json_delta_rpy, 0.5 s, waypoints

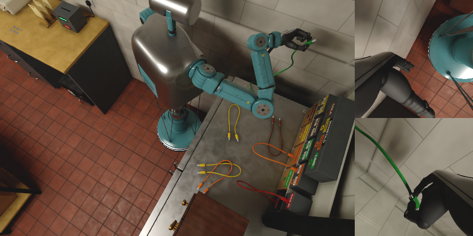R 397 -453 1580, 43 -90 -1, 90 43 1, 3, tips 18 34 106, 19 58 108, 7 45 63. L 93 230 658, -75 -4 -66, -65 -16 75, 96, tips 15 12 123, 21 -106 124, 4 -106 125. Base. Camera -373 -656 2282, 19 34 -92, 82 -58 -5

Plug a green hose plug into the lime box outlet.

{"right": {"position": {"x": 0.0, "y": 0.0, "z": 0.1}, "grip": 0.00, "thumb": {"thumb_x": 1.9, "thumb_y": 14.9, "thumb_z": -7.8}, "index": {"index_x": 1.8, "index_y": -14.7, "index_z": -9.0}, "middle": {"middle_x": 0.0, "middle_y": 0.0, "middle_z": -0.1}}, "left": {"position": {"x": 0.3, "y": 0.1, "z": 0.0}, "middle": {"middle_x": 0.0, "middle_y": 0.1, "middle_z": 0.0}}}
